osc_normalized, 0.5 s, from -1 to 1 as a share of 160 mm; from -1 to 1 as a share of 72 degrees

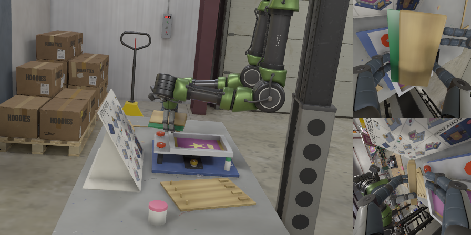R 455 -25 217, 7 86 -50, -4 -50 -87, 54, tips 0 -36 145, 12 35 147, -12 35 146. L 404 49 185, -4 -49 -87, -7 -87 50, 80, tips 0 48 145, 12 -50 147, -12 -50 147. Base. Camera 225 1589 587, 10 -96 -24, -99 -13 8

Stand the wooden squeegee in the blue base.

[0.007, 0.081, -0.049, 0.000, 0.011, 0.000, 0.31, 0.000, 0.036, 0.000, 0.000, -0.033, 0.000, 0.000, -0.033, 0.000, 0.000, -0.006, 0.000, -0.004, -0.004, 0.000, -0.04, 0.000, 0.000, 0.000, 0.000, 0.000, 0.000, 0.000, 0.000, 0.000, 0.000, 0.000, 0.000]
